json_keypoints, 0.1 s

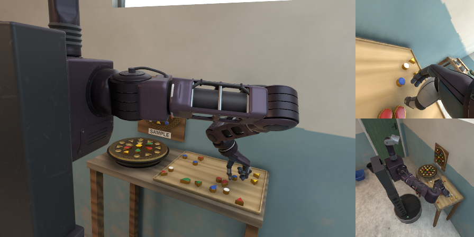R 401 -400 34, 0 0 -100, 50 -87 0, 32, tips 13 17 105, 20 62 105, 6 62 105, -8 34 55, -18 33 50. Base. Camera -351 -411 422, 92 31 -25, 33 -94 7
{"arm": {"points": [401.3, -400.0, 153.9, 388.5, -377.6, 33.9, 414.3, -422.4, 33.9], "thumb": [12.8, 17.3, 104.6], "index": [19.6, 61.6, 105.2], "middle": [5.7, 61.6, 105.0], "ring": [-8.0, 34.0, 55.3], "little": [-17.9, 32.8, 50.2]}, "base": [0.0, 0.0, 0.000]}

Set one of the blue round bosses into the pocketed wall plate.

{"arm": {"points": [401.7, -399.6, 160.3, 388.9, -377.2, 40.3, 414.7, -421.9, 40.3], "thumb": [12.9, 16.8, 104.9], "index": [20.0, 61.3, 105.6], "middle": [5.7, 61.8, 105.0], "ring": [-8.0, 34.0, 55.4], "little": [-17.5, 32.6, 50.1]}, "base": [-0.1, -0.1, 0.000]}
